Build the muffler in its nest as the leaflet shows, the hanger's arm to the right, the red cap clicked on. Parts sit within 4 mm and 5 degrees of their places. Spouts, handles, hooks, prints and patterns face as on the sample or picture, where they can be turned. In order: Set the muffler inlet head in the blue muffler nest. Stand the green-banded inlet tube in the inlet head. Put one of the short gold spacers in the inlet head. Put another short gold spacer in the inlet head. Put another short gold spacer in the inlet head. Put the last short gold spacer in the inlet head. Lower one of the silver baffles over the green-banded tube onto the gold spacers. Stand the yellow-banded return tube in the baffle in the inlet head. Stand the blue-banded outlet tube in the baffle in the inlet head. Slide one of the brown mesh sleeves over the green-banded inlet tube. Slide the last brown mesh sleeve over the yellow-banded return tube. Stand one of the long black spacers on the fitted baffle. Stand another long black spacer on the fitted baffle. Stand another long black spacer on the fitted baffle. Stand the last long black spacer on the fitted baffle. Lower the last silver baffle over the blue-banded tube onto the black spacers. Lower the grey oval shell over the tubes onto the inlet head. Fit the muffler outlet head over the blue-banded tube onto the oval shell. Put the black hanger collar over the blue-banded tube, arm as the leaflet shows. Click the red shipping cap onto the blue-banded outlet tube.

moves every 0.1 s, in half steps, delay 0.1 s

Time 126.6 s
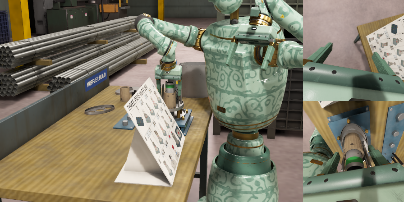C516 R515611653505597524403499524079e488539706 L567560532464585462428500569110e644557546

R491434496493516503500
R480434509487528506500
R466444528481532507500
R452462545480530509500
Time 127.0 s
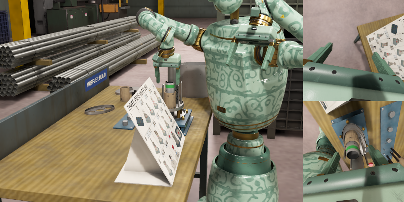C516 R513598653505598518406498535079e489533712 L567560532464585462428500569110e644557546

R438482560479524510500
R428498568481520511500e502510615
R426510571482518513500e508518617
R427516570484516511500e513528606
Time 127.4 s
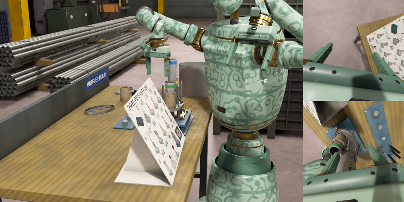C516 R500593664500600502415499552079e488533735 L567560532464585462428500569110e644557546

R426522571484516511500
R429526571485518512500
R428530572486526515500
R427530570486530515500
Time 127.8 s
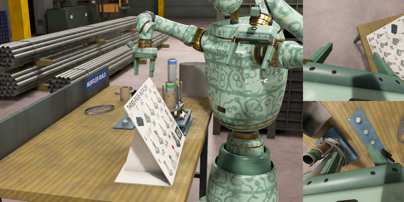C516 R484598679492599489422500562079e492541758 L567560532464585462428500569110e644557546

R426532567488528516500
R424534567486524517500
R425534569486520517500
R425534569488518519500
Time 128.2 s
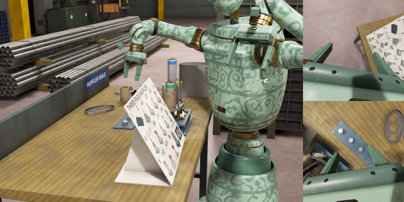C516 R468605694478596482436500577079e499551774 L567560532464585462428500569110e644557546

R426534567488516519500
R425534566488514519500
R424534567490514520500
R424534570490514520500
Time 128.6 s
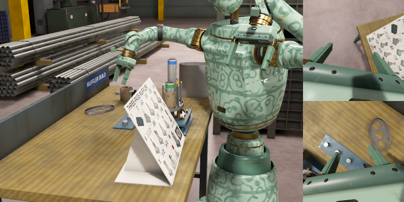C516 R452612708464590476446500584079e508559784 L567560532464585462428500569110e644557546

R426534567489514521500
R427534565489516521500
R443530552490514520500
R462524533492510516500
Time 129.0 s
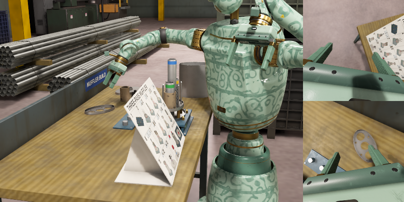C516 R436620723449582474455500589079e514563789 L567560532464585462428500569110e644557546

R481514514495506511500
R495504504
R500500500
hold
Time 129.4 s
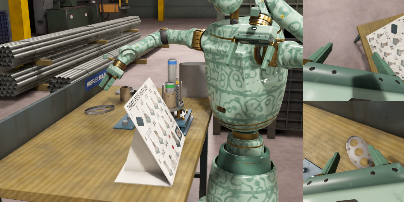C516 R431623727441576474459500591079e515564790 L567560532464585462428500569110e644557546

hold
B494497494
B483491484
B471484474
B462480467
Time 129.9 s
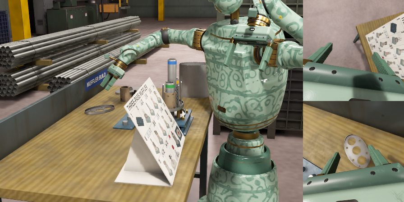C516 R433624733441577475461500592079e519564795 L565561534464586463429500570110e643557548

B459479464
B462480466
B470484473
B481490483
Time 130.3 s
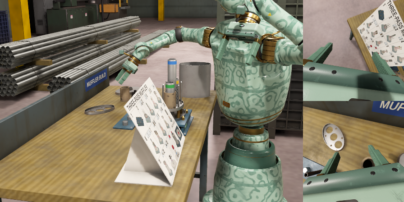C516 R450623767438576481471500596079e541564819 L561560556460585466436500577110e639557561

hold
hold
hold
hold
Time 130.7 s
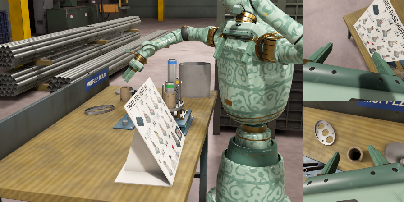C516 R455623776438576483473500596079e548564825 L560560562459585468439500579110e638557565

hold
hold
hold
R501520498
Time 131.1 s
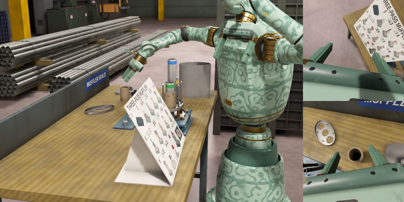C516 R455623776438576483473500596079e548564825 L560560562459585468439500579110e638557565

R502542497502500501500
R501554498
R501556498
R502546501
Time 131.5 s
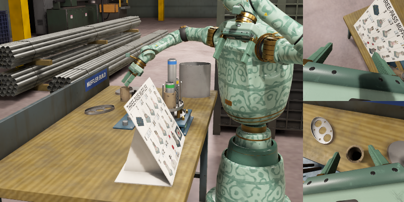C516 R455631775437576484473499596079e546565824 L560560562459585468439500579110e638557565

R502534501
R500516500
R500504500
hold
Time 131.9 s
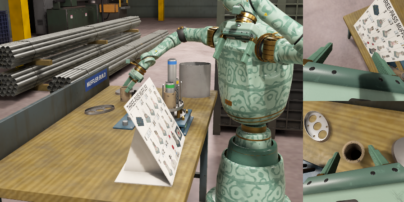C516 R455638775437576483473499596079e543566823 L560560562459585468439500579110e638557565

hold
R502500501500500500472
hold
hold
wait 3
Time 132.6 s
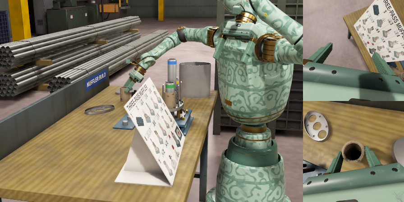C516 R455639775437576483473499596054e543566823 L560560562459585468439500579110e638557565

R501490498
R501472498500498500500
R508454488500492500500
R522444466500484500500
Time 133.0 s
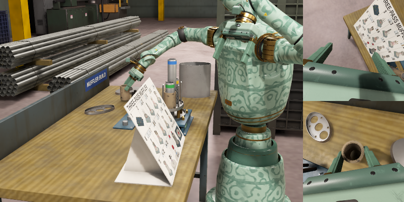C516 R456635775438576483472499596054e544565823 L560560562459585468439500579110e638557565

R533436448500480500500
R542430434500478500500
R546428428500476500500
R549430424500474500500
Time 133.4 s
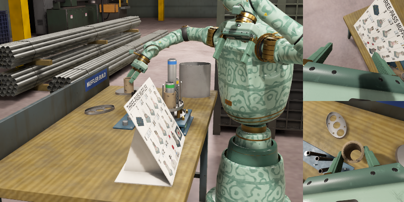C516 R463621763441577474458499591054e548564825 L560560562459585468439500579110e638557565

R550432423498474499500
R550432423498476499500
R552434419500474500500
R553438417499472502500
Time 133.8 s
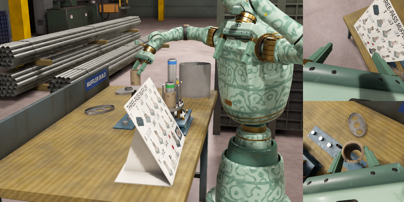C516 R474607747447577464443499582054e548563825 L560560562459585468439500579110e638557565

R557442415497472501500
R559446415498472499500e464474479
R561448416500474500500e460468474
R560446417500476500500e458464469 Le502500501
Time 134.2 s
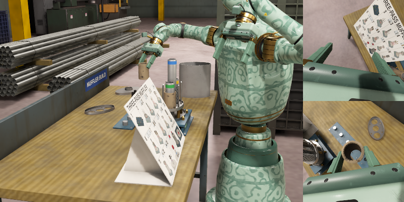C516 R486595729456577454427499569054e542559822 L560560562459585468439500579110e639557565

R558446421498478499500e456462465 Le498502499
R557442422498478499500e458458459
R558442421497480501500e458454454
R559444419499480502500
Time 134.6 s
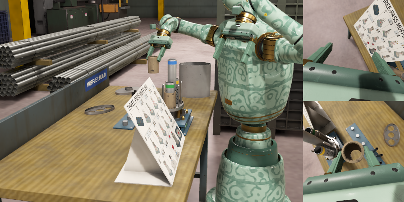C516 R499583712464577447417500556054e532551814 L560560562459585468439500579110e639557565

R560456417500478500500
R563468412498476499500
R564486411497474501500
R562508411497470501500
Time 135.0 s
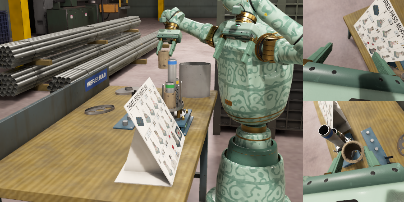C516 R512575694473577442409499542054e523541800 L560560562459585468439500579110e638558565

R553524425498472499500e465490432
R535530449498478499500
R520524472498486499500
R508512491
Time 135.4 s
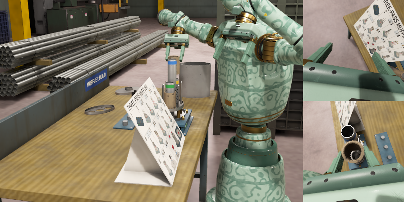C516 R522581680484576438403499525054e515538786 L560560562459585468439500579110e638558565

hold
hold
hold
R499510502501500503500
R499520502
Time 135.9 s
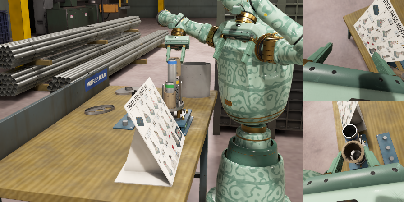C516 R522582679485576437403500524054e514539785 L560560562459585468439500579110e638558565

R501522503
R501524503
R501530503
R500538500
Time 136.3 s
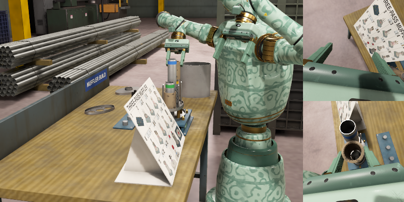C516 R522586680484576437403499524054e513542785 L560560562459585468439500579110e638558565

R500548500
R502560501
R502566501
R502564501e491536496
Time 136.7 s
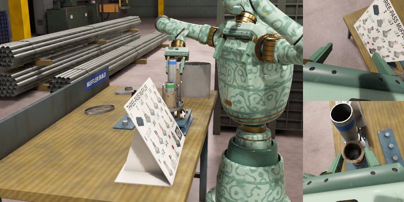C516 R521597680484576437403499524054e511548784 L560560562459585468439500579110e638558565

R502560501e494530491
R502554501
R501540503
R499526502
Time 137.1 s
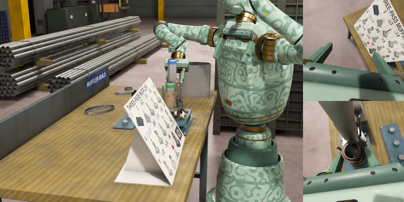C516 R522610680484576437403498524054e510555782 L560560562459585468439500579110e638557565

hold
R502502501
hold
hold
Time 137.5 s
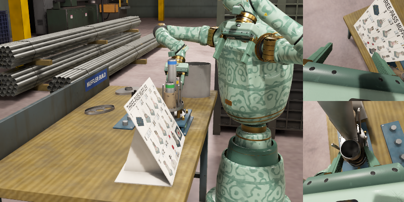C516 R521614680483576437403498524054e509558782 L560560562459585468439500579110e638558565

R502500501500500500510
R502500501500500500508
hold
hold
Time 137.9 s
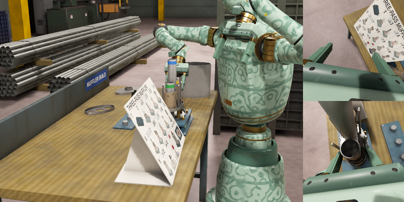C516 R521614680483576437403498524062e510558783 L560560562459585468439500579110e638558565

R500488500
R500468500
R502450501
R502438501
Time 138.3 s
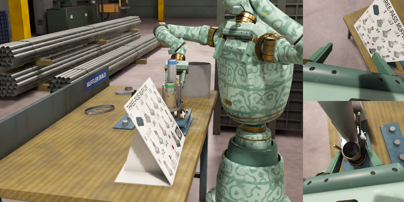C516 R521610680483576437403498524062e510556783 L560560562459585468439500579110e638558565

R499438502503500499500e507456507
R494448506e511458505
R476458518506502499500
R454470539511502498500
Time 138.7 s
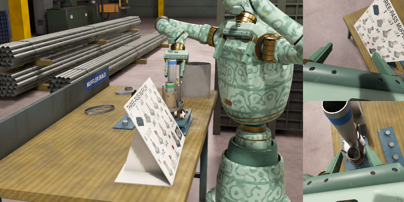C516 R520598681484577438403498524062e512548784 L560560562459585468439500579110e638558565

R433480557512504496500
R422490566513506494500
R418498569514506497500
R418506569514508497500
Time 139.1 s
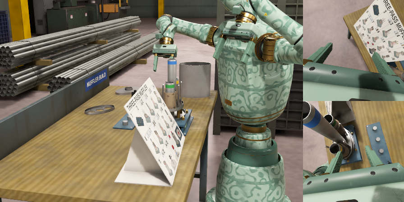C516 R506594693484583446404499527062e517546794 L560560562459585468439500579110e638558565

R418518569511512498500
R421532568508518498500
R424544567508518498500e514516526
R430552565508514498500e509516515
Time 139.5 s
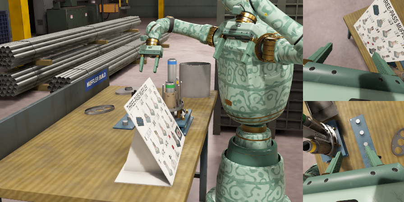C516 R488599707481587454407499536062e521549801 L560560562459585468439500579110e638558565

R431556563509510496500e505514510
R435558561509508496500
R445552553508508498500
R462546537507506497500
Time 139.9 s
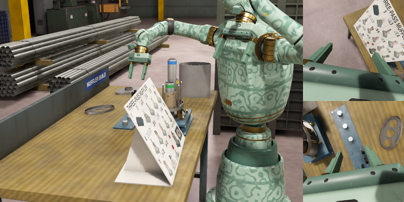C516 R474611721481590461410500543062e522552804 L560560562459585468439500579110e638558565

R480530520506504499500
R493512507
hold
R503498499500500500500
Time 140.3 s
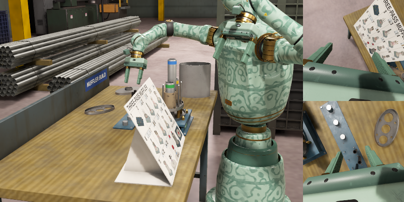C516 R470616724481591464411499545062e522554803 L560560562459585468439500579110e638558565

hold
R500504500500500500462
R500512500
R502520501
R502520501
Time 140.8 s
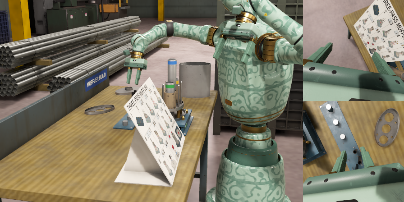C516 R470618724481591464411499545024e521555803 L560560562459585468439500579110e638558565

R502522501
R500526500
R500532500
R500536500
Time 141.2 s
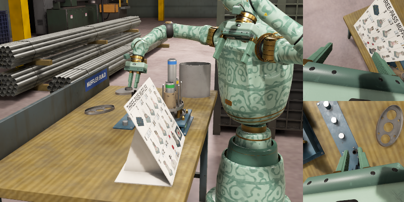C516 R470623724481591464411499545024e521557803 L560560562459585468439500579110e638558565

R502536501
R502530501
R502518501
R500506500
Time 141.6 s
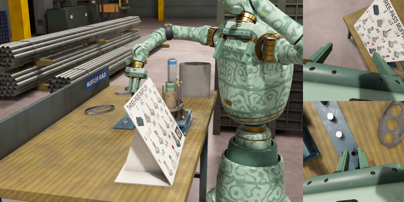C516 R470630724481591464411499545024e520560802 L560560562459585468439500579110e638558565

hold
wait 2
R502500501500500500485
hold
hold
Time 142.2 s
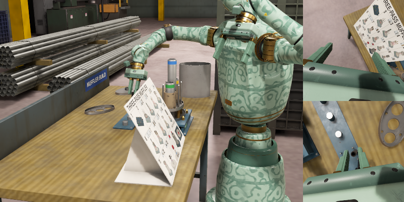C516 R470631724481591464411499545024e520560802 L560560562459585468439500579110e638558565

hold
R500490500
R500472500
R502458497
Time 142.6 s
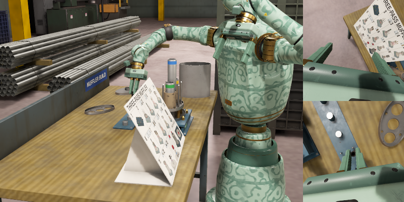C516 R470630724481591464411499545014e520560802 L560560562459585468439500579110e638558565

R504452493500504500500
R511448479500508500500
R523442457500514500500e490466482
R532436440500516500500
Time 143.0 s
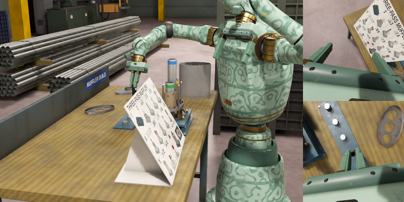C516 R471620721479591465413499549014e520557802 L560560562459585468439500579110e638558565

R536434433500518500500
R536436428500518500500
R537438427500518500500
R537438427500520500500
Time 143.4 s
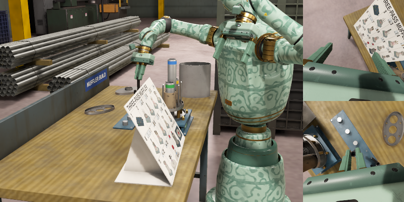C516 R479606706475591468420499560014e516548794 L560560562459585468439500579110e638558565

R537440427500522500500
R538442422500524500500
R539446421498524499500
R541446422498524499500e495450411
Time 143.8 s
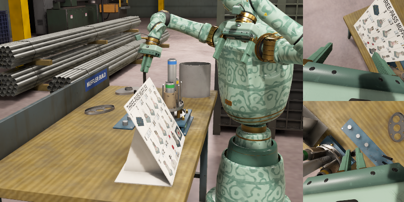C516 R487594690470591473431499573014e512540780 L560560562459585468439500579110e638558565

R542446423499526502500
R543446425499524502500
R545446426500520500500
R548448429500520500500
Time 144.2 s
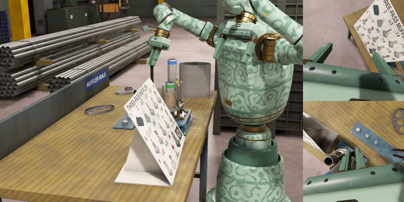C516 R496582674465591478446499584014e512529761 L560560562459585468439500579110e638558565

R554450430499520502500
R562456437497522501500
R568468449498524499500
R571486467500526500500
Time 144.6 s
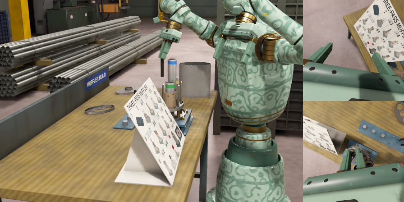C516 R509573659462591483460500592014e518521742 L560560562459585468439500579110e638558565

R572508484500526500500
R563524498500524500500
R543532506500520500500
R523526508500514500500
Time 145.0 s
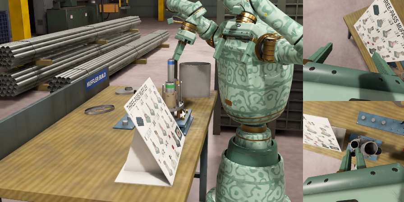C516 R522575656459591491478500597014e523518731 L560560562459585468439500579110e638558565

hold
hold
hold
R502510501
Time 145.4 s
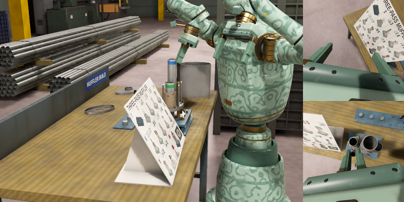C516 R524578657459591493482500598014e523518729 L560560562459585468439500579110e638558565

R502520501
R502522501
R502522501
R502528501
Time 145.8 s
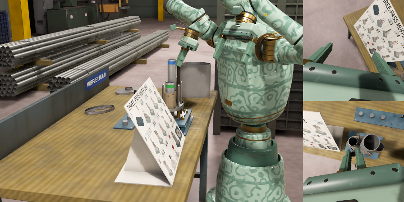C516 R524582657459591493482500598014e522520729 L560560562459585468439500579110e638558565

R503538499
R503548499502500501500
R502558501
R500564500
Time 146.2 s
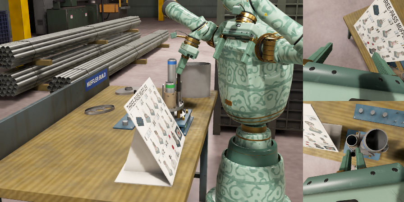C516 R525591657459591493482499598014e521524727 L560560562459585468439500579110e638558565

R502564501499500502500
R502558501
R502552501
R499538502499500497500
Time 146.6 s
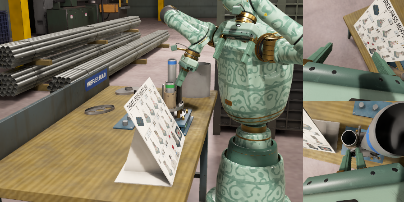C516 R524605657458590493482499598014e518531723 L560560562459585468439500579110e638558565

R499524502
R499510502499500497500
R501502503
hold
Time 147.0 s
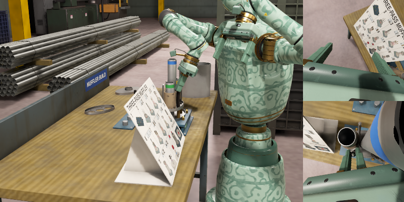C516 R524610657459591493482500598014e517535723 L560560562459585468439500579110e638558565

hold
R500500500500500500510
R500500500500500500507
hold
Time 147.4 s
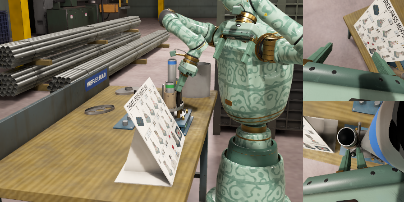C516 R524610657460591492482500598024e516536723 L560560562459585468439500579110e638558565

R502498501
R503496502
R518486505
R533476507
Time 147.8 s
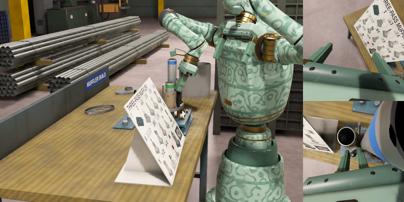C516 R525609657460591493482500598021e516535723 L560560562459585468439500579110e638558565

R544468509499502502500
R541466517499508502500
R524462541502526501500
R502460570502546501500
